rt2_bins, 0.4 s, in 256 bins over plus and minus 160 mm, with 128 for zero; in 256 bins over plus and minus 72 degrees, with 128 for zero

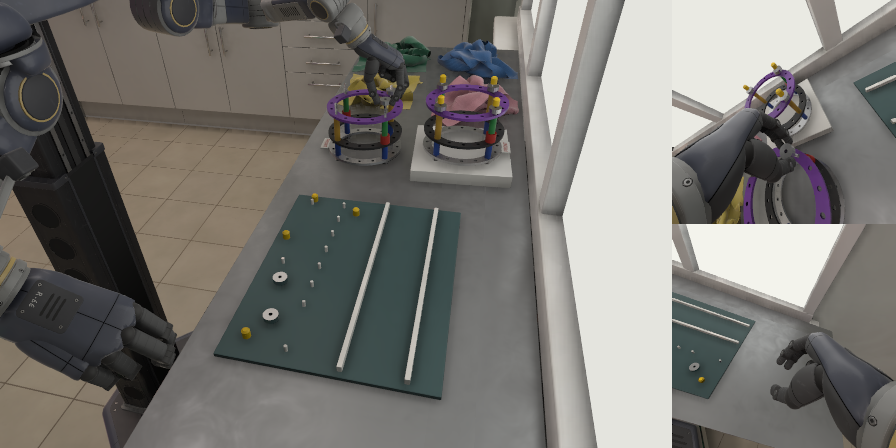R 380 -451 231, 3 34 -94, 100 -9 0, 32, tips 15 23 125, 24 70 126, 7 70 125, -10 40 66, -21 39 60. L 504 317 167, 0 0 -100, -98 -21 0, 18, tips 15 -30 124, 24 -62 125, 6 -64 125, -10 -43 56, -22 -41 51. Base. Camera 675 -721 641, -22 76 -62, 97 24 -4

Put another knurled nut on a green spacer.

0 128 128 128 128 128 128 170 128 128 128 128 128 128 128 128 128 128 128 128 128 128 128 128 128 121 128 128 128 246 128 128 128 128 128 128 128 128 128 128 128 128 128 128 128 128 128 128
